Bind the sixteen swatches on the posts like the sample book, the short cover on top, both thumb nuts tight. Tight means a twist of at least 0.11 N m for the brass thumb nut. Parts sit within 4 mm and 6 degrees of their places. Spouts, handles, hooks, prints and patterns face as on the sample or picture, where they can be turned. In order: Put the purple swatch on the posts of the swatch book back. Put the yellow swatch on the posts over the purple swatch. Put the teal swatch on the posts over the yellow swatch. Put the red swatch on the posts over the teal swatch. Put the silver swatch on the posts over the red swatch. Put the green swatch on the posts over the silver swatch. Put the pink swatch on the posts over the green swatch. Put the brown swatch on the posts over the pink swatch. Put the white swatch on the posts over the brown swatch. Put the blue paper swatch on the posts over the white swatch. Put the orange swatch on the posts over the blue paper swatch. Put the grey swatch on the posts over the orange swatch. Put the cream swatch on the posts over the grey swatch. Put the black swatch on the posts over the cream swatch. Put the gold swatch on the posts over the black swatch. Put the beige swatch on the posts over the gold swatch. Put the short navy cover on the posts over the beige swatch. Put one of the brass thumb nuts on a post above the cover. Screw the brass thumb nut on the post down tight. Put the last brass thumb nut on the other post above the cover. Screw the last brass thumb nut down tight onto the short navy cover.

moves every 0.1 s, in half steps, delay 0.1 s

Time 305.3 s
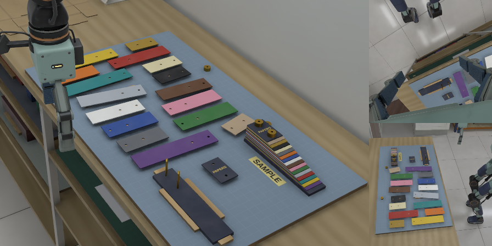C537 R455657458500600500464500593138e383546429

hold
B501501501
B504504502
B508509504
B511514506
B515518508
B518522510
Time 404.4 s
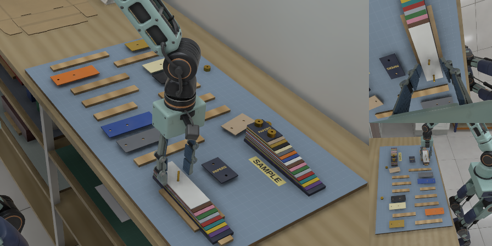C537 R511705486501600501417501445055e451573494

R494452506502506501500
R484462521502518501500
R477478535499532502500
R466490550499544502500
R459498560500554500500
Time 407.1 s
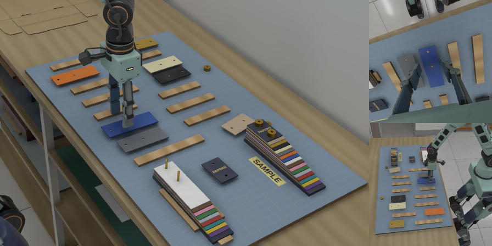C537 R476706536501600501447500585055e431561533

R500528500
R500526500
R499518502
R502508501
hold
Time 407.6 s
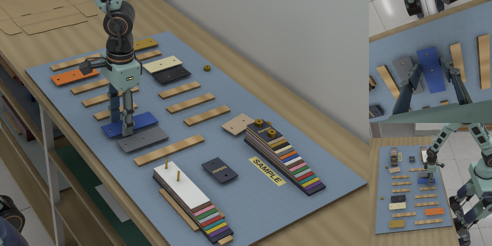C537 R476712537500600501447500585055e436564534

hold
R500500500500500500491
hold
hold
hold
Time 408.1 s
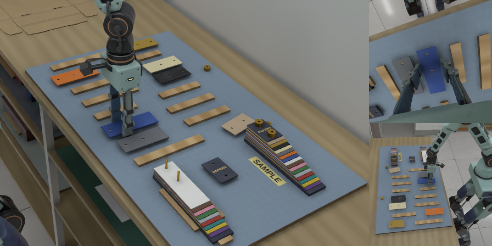C537 R477713537501600501447500585050e436564534

hold
R498500499500500500496
hold
R500500500
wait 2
R500494500
R500484500
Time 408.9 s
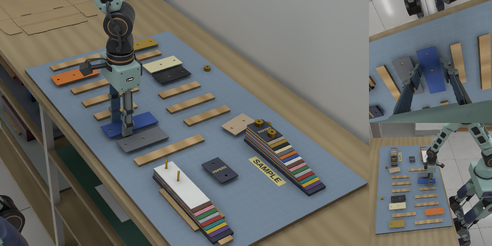C537 R476713537501600501447500585049e436564534

R501460498500502500500
R504440493500506500500
R511434483499516502500
R521442470499526502500
R531464455500538500500
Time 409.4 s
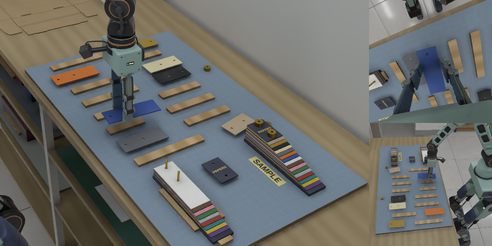C537 R478699534500600501454500589049e428558531

R539484444500550500500
R545496438500556500500
R544500435500556500500
R544500435498558499500
R544500435498558499500
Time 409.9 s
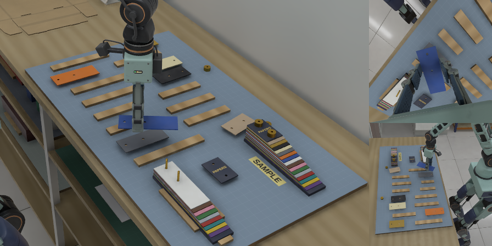C537 R489696517500600501502499600049e431559528

R544500435498556499500
R544500435501556498500
R544500435501556498500
R544500435498558499500e540532501
R544500440498556499500
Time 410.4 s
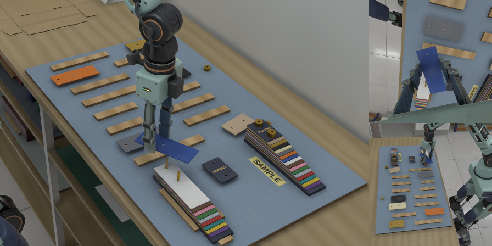C537 R501696499500600501554499584049e441565526

R542502443498550499500
R533504452500540500500
R522508468501528498500
R511514483499516497500
R504516493
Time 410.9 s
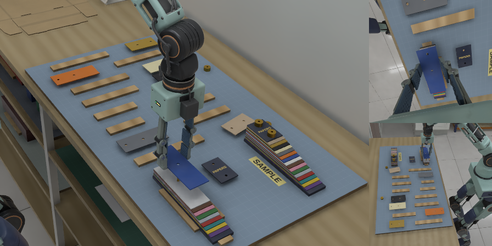C537 R510697487501600501582499557049e451574525

R501512498
R500508500500500500500
hold
R500500500
hold
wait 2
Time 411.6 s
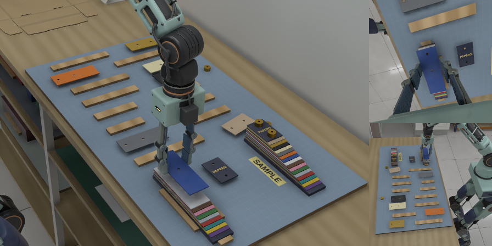C537 R510699486501600501583499556049e452575524

R500502500
R500506500
R500508500
R500508500
R500508500
R500510500
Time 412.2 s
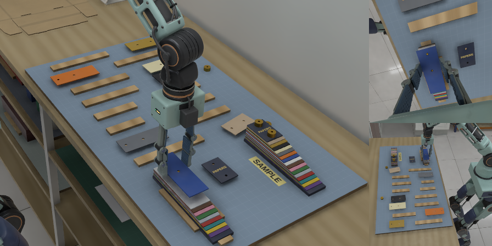C537 R510701486501600501583499556049e453576524

R500510500
R500510500
R500510500
R500510500
R500508500
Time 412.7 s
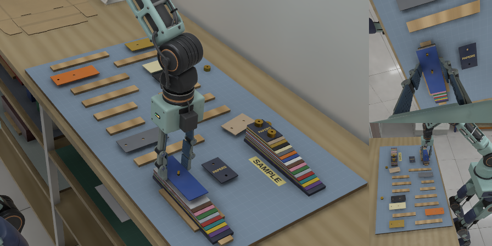C537 R510704486501600501583499556049e454577524

R500508500
R500510500
R500510500
hold
hold
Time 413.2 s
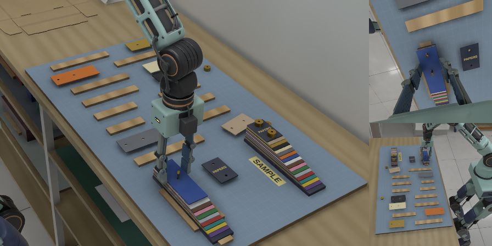C537 R510706486501600501583499556049e455578524

hold
R500500500500500500510
R500500500500500500506
hold
hold
R500496500
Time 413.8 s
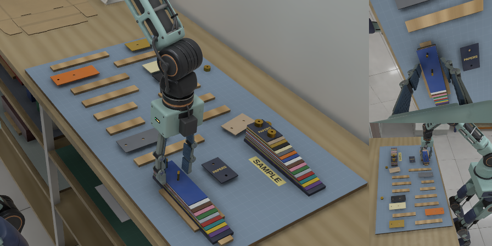C537 R510706486501600501583499556055e455578523

R500488500
R499474502
R497458505
R486456517500492500500
R474468536500484500500
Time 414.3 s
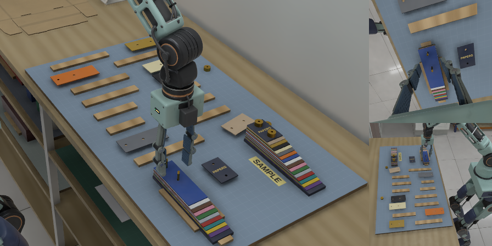C537 R510699487501600501582499557055e452575524

R457484559499476502500
R444494579499466502500
R433498591499460502500e442464532
R428500595500460500500e440466531
R428500600502460501500
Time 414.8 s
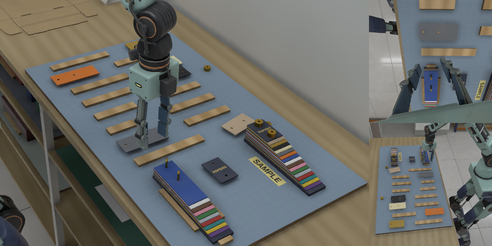C537 R495696507501600500562499578055e439565530

R429500598501458503500
R428500595501458503500
R427500597501458503500
R429500598500458500500
R432500597500460500500
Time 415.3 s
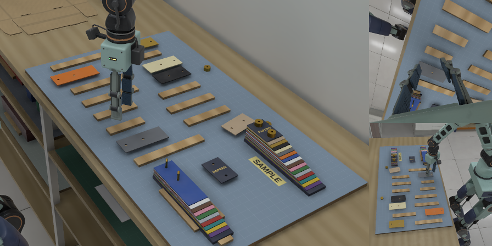C537 R476696534501600500526500597055e423557536

R429500598501460503500
R428500595501458503500
R430500596502458501500
R429500598502458501500
R429504598502460501500
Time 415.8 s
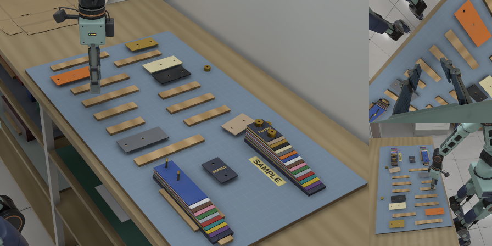C537 R456696561501600500486500599055e410554541

R429510598502460501500
R432520593502460501500
R437528588502462501500e481522549
R448530572502470501500
R465528549502478501500
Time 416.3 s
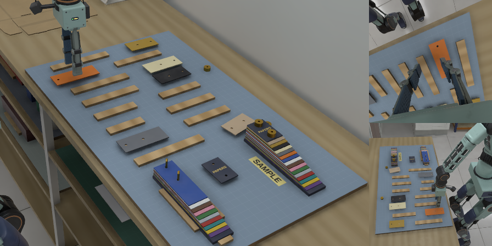C537 R438701587500600500451500587055e403558551

R480522528502488501500
R493512512
R498504504
hold
R501500498500500500500
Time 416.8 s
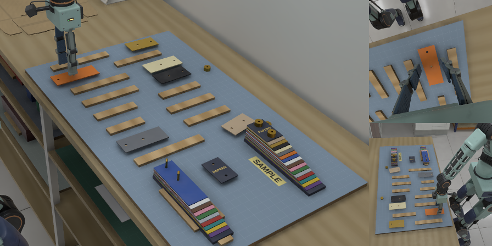C537 R434705593500600501445499583055e402561557

hold
hold
R501504498
R501508498
R500516500500498500500
R500522500
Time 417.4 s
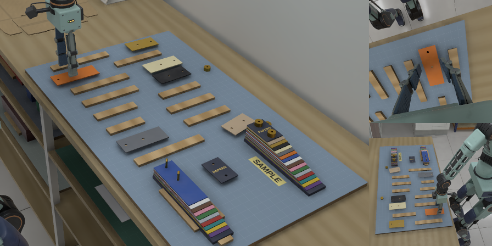C537 R434706592500600501444499583055e403561558

R502526501
R500526500
R500518500
R500510500
hold
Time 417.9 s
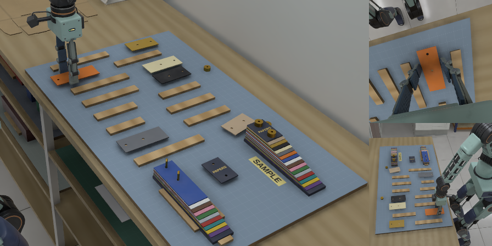C537 R434712592500600501444500583055e406565562

R500500500
R500500500500500500491
hold
hold
hold
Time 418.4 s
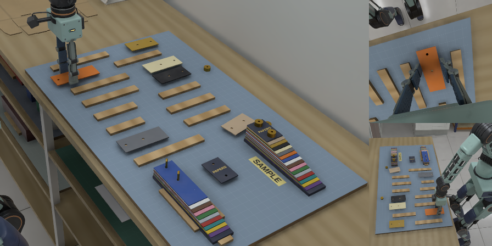C537 R434713592500600501444500583049e406565562

hold
R500500500500500500496
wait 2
R500492500
R500480500
R502456496500502500500
R507436488500506500500
R522434467499514502500
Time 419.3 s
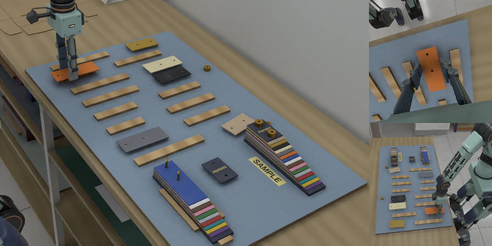C537 R434708592500600501444499583049e404562558

R539446444499522502500
R558468422499532502500
R568488407498540499500
R574498401498544499500
R573500398498544499500
